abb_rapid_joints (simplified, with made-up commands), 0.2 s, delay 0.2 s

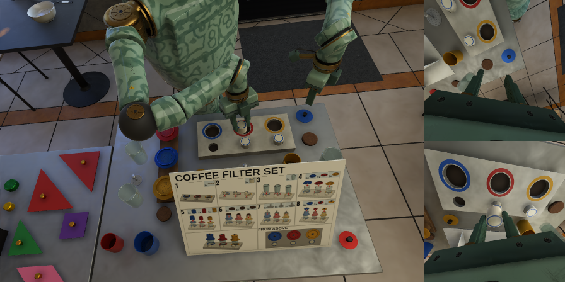R joints 88 36 -94 124 104 -109 143, 398 -132 120, 19 -7 -98, 33 94 0, 34. L joints 96 16 -87 78 127 -114 111, 522 60 198, -1 0 -100, -19 98 0, 47. Torso joints 369. Base. Camera 730 -496 838, -43 30 -85, 69 72 -9
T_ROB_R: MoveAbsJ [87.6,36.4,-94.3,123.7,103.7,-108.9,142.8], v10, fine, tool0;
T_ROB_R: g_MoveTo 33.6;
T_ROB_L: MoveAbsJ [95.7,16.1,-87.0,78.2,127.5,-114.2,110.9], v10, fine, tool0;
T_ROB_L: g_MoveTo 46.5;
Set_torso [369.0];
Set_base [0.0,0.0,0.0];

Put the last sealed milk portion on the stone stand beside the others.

T_ROB_R: MoveAbsJ [87.4,36.4,-94.3,123.5,103.6,-108.9,142.5], v40, fine, tool0;
T_ROB_R: g_MoveTo 27.6;
T_ROB_L: MoveAbsJ [95.7,16.0,-87.0,78.0,127.5,-114.2,110.8], v80, fine, tool0;
Set_base [3.3,7.7,-2.3];
